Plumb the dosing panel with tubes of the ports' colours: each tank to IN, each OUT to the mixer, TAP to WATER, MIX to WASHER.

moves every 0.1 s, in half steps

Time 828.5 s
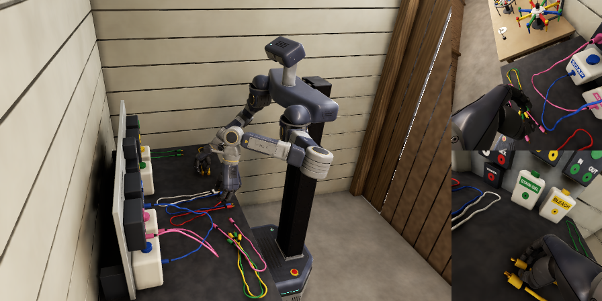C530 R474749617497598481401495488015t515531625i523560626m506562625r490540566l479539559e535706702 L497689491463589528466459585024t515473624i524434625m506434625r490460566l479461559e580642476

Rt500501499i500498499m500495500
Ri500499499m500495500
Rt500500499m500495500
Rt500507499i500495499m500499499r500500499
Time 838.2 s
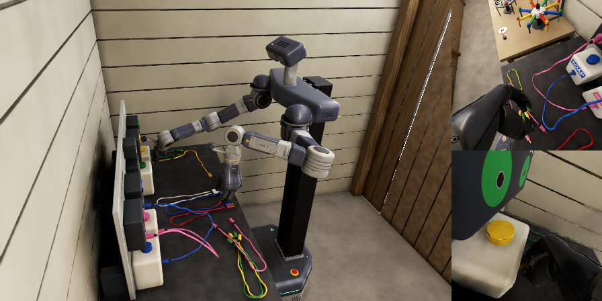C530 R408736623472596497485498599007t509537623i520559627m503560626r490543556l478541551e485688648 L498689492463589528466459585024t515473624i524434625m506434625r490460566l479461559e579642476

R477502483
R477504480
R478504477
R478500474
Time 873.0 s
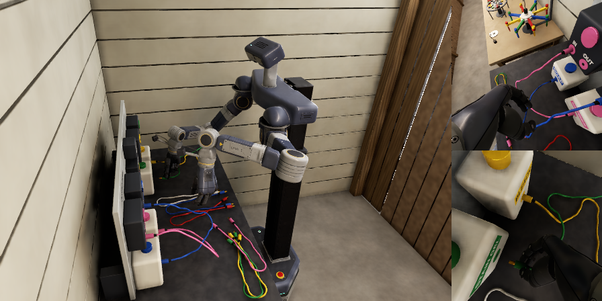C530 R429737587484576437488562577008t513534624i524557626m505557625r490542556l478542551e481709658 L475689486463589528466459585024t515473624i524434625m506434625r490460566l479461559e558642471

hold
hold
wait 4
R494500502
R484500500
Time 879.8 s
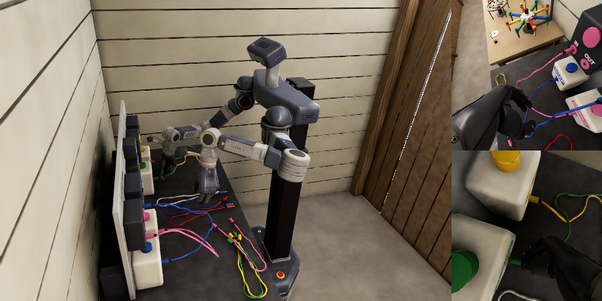C530 R423738585481575436494564577000t514547625i523558627m506550626r490541557l479540552e476706655 L476689486463588528466459585024t515473624i524434625m506434625r490460566l479461559e558642471

R459494498498502507500r499501499
Rl500501499
Rr500501499
R465492499r500501499
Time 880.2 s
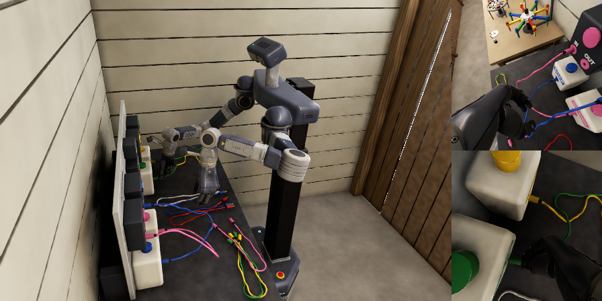C530 R423738585481575437494563577000t514547625i523558627m506550626r490542556l478541551e476706655 L476689486463588528466459585024t515473624i524434625m506434625r490460566l479461559e558642471

R473494499498502507500
R483496502498500504500
R495498504498500501500
R502500506500500500500t507540476i496475488m498480487r500500501
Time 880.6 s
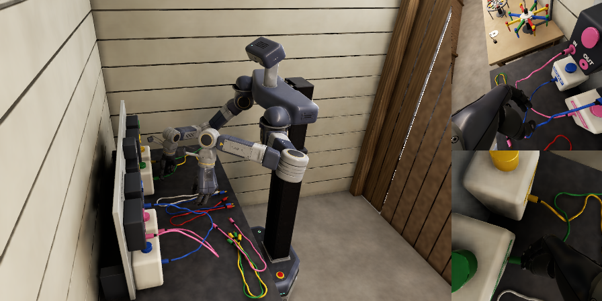C530 R423738585481575437495564577000t515547624i524557627m506550625r490543556l478541551e477707655 L475689486463589528466459585024t515473624i524434625m506434625r490460566l479461559e558642471

R504500505t504521489i498485494m499491494r500499502l501499502
Rt501501497i499494497m500501498r500498506l501498505
Rt500483500i500507499m501514500r500497507l501498508
Rt500481500i500509499m501516500r500499507
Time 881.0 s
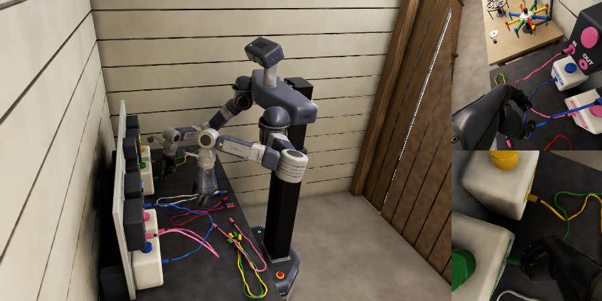C530 R424738585481575437495563577004t515539624i524559625m506557625r490540562l479539557e477707655 L475689486463589528466459585024t515473624i524434625m506434625r490460566l479461559e558642471

R501496504t500481500i500510500m501513501r500500505
Rt500492500i500504500m500504500r500500502
Rt500499500r500500501l500500501
R503498503t500503500i500498500
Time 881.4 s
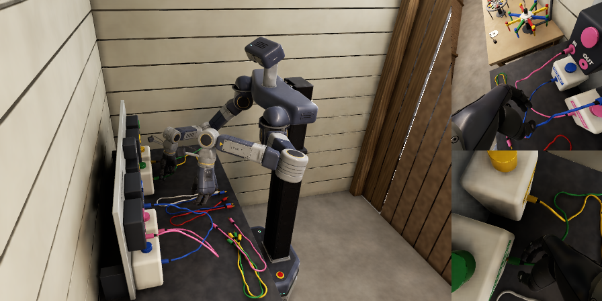C530 R424738585481575437495563577024t515527624i524565625m506565625r490540566l479539559e478707655 L475689486463589528466459585024t515473624i524434625m506434625r490460566l479461559e558642471

R508496506
R516492513t500502500i500499500
R525486520
R529482522e510506518
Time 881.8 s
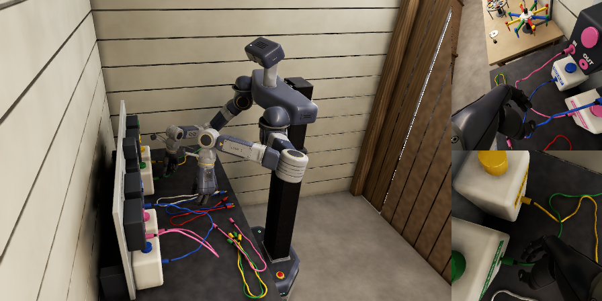C530 R428736588481575437495563577020t515530624i524564625m506565625r490540566l479539560e480709657 L475689486463589528466459585024t515473624i524434625m506434625r490460566l479461559e558642471

R527484519
R519488516m500499500
R509494508
Rm500498500
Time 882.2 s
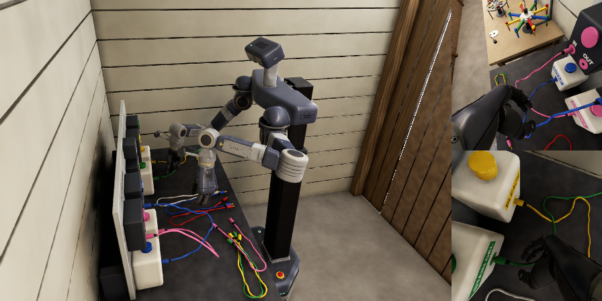C530 R431734590481575437495563577020t515530624i524564625m506565626r490540566l479539560e481710659 L475689486463589528466459585024t515473624i524434625m506434625r490460566l479461559e558642471

hold
hold
R496502498
R490504495498500501500m500498499
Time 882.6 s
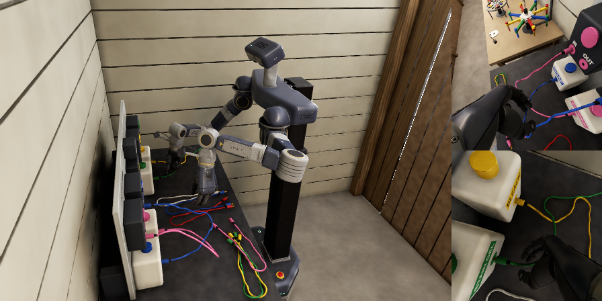C530 R430734590481575437495563577020t515530624i524564625m506564626r490540566l479539560e481709659 L475689486463589528466459585024t515473624i524434625m506434625r490460566l479461559e558642471

R484508490498500504500
R481510487498500504500t500499500
R481512487t501507498i499497499m500496498r500500499l500500499
R485510489498500501500t500501500i500499500m500499500r500500501l501500500
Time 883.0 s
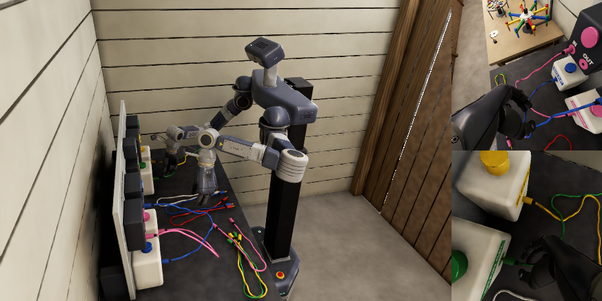C530 R426736587480574436493564577018t515530624i524563625m506562625r490540566l479539560e480709657 L475689486463589528466459585024t515473624i524434625m506434625r490460566l479461559e558642471

R491508492t501509498i499496499m500496499r500500499l500500499
R493504495t501518494i499491497m499492497r500500497l500500497
Rt499497501i500501501m500501501r500500501l500500501
Rm500504502r500500501l500500501
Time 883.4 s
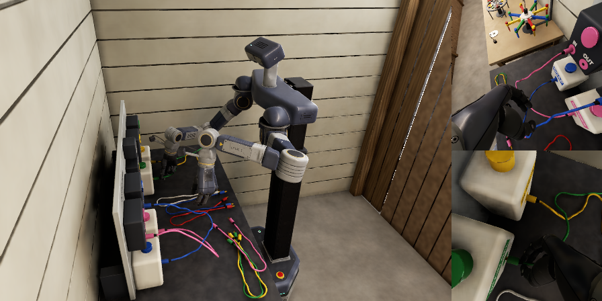C530 R424738585479574436493564576007t515538622i523560625m506559624r490540565l479539559e479708656 L475689486463589528466459585024t515473624i524434625m506434625r490460566l479461559e558642471

Ri501505501m500500502r500500502
Rt500496501m500496500
Rm500495500
Rm500495500
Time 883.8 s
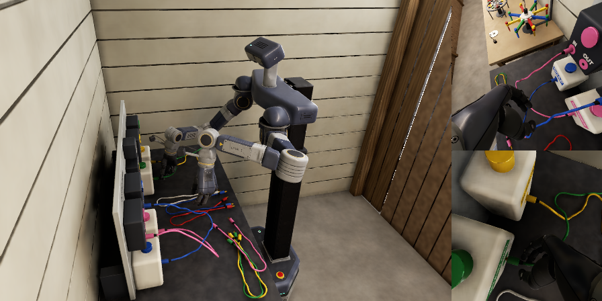C530 R424738586479574436493564576015t515531624i524564625m506557625r490540566l478539560e479708656 L475689486463589528466459585024t515473624i524434625m506434625r490460566l479461559e558642471

Ri500501500m500496500
Rm500495500
R501500502498500501500m500495499
Ri500501500m500494499
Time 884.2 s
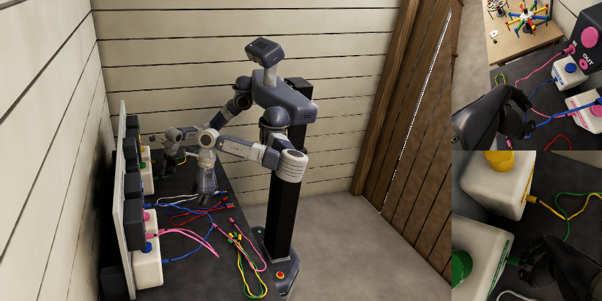C530 R424738586479574436493564576013t515531624i524564625m506553626r490540566l478539560e479708656 L475689486463589528466459585024t515473624i524434625m506434625r490460566l479461559e558642471

Rm500494499
Rt500501500m500499500
Rt501512497i499495499m499496497r500500499l501500499
Rt500503500i500498500m500497500r500500501l501500500
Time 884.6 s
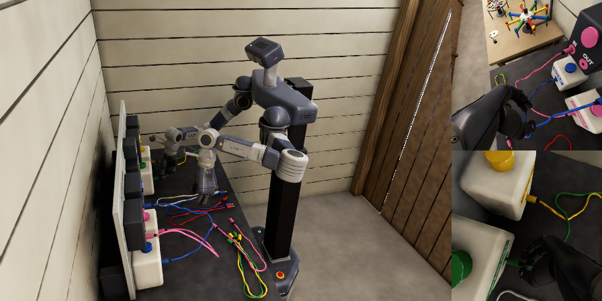C530 R424738586479574436493565576009t515533624i524564625m506550625r490540566l479539559e479709657 L475689486463589528466459585024t515473624i524434625m506434625r490460566l479461559e558642471

Rt500503500i500497500
Rt500501501i500498501r500500501
Ri500497501
Rt500503500i500496500
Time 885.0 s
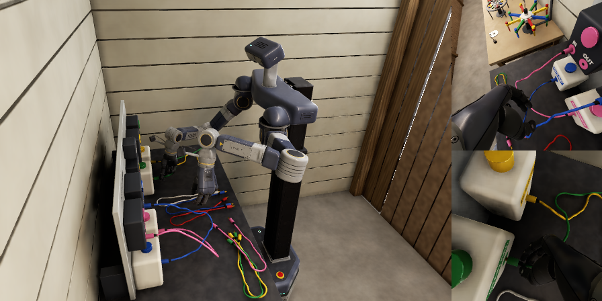C530 R424738586479574436493565576003t515537624i523561625m507548626r490540566l479539560e479709656 L475689486463589528466459585024t515473624i524434625m506434625r490460566l479461559e558642471

Rt500504500i500495500
Rt500504500i500494500
Rt500505500i500495500
Rt500506500i500494500
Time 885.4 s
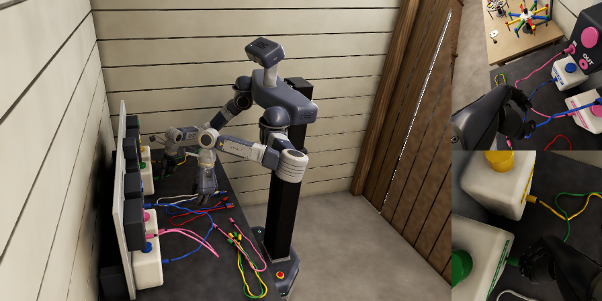C530 R424738586479573436493565576000t515538625i524556626m507549627r490540566l479539560e479709656 L475689486463589528466459585024t515473624i524434625m506434625r490460566l479461559e558642471

Rt500507500i500499500
Rt501508497i499495498m499495497r500500499
Rt502519493i497489496m498490495r500500497l500500498
Rt503528487i496484493m498486491l500500497
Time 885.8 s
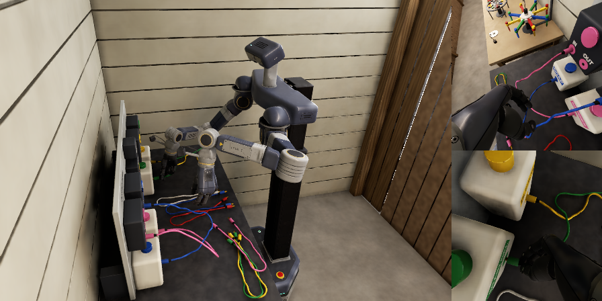C530 R424738586479574436493565576000t514541625i524555626m505547626r490540565l479539558e479709656 L475689486463589528466459585024t515473624i524434625m506434625r490460566l479461559e558642471

Rt504531486i496483493m498485491r500500497
R501498502t504530485r500500497l501500497
R496496501t503523490i497486495m499490494r500500497
R486496499t502522491i497487495m499491495r500500497l501501498
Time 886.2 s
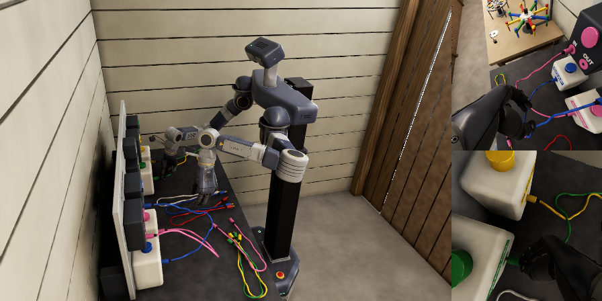C530 R424738585480574436493564576000t515542625i524555627m507546625r490540561l479539555e479708656 L475689486463589528466459585024t515473624i524434625m506434625r490460566l479461559e558642471

R476494497t503524489i497486494m498490494r500500497l500500498
R465492496t503528487i496483493m498488493l500500498
R459492495t505532484i495481492m498486491r500501497l500500498
R456490495t505535481i495479491m497484490l500501498
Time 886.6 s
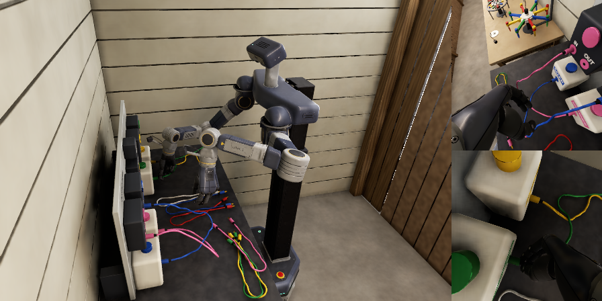C530 R422738585482575436494564577000t515542624i526554626m506546625r491540558l479540553e477707655 L476689486463588528466459585024t515473624i524434625m506434625r490460566l479461559e558642471

R462490498t506539477i494477489m497482488e483482499
Rt507542474i493476488m497480487r499501499l500501499
R466490500i495474487l500501499
R466490500498502507500r499501499
Rm497480486r500502499l500501499
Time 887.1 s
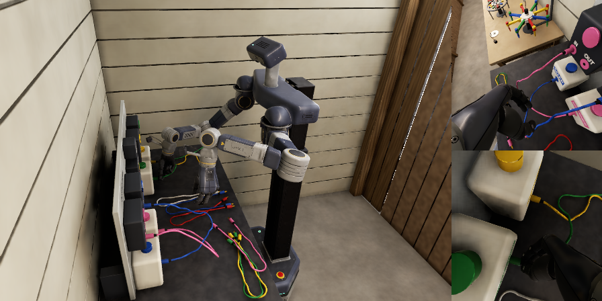C530 R422738584482575436494564577000t514543624i523555627m506546625r490541557l478541551e476705655 L476689486463588528466459585024t515473624i524434625m506434625r490460566l479461559e558642471

R474492501
R483494502498502504500
R494496502498500501500
R503496503500498500500i495475487m497481486
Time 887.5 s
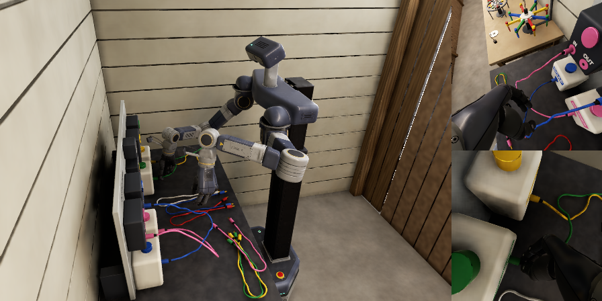C530 R422738584482575436494564577000t515543624i524555627m506546625r490543556l478542550e477706655 L475689486463589528466459585024t515473624i524434625m506434625r490460566l479461559e558642471

R505498503t505530483i496482491m498489491r500499502l500499501
Rt502513495i498491496m500499497r500499504l501499503
Rt500489500i501507499m501515501r500497507l501498507
Rt499484501i502510499m501517501r500498508l500499505
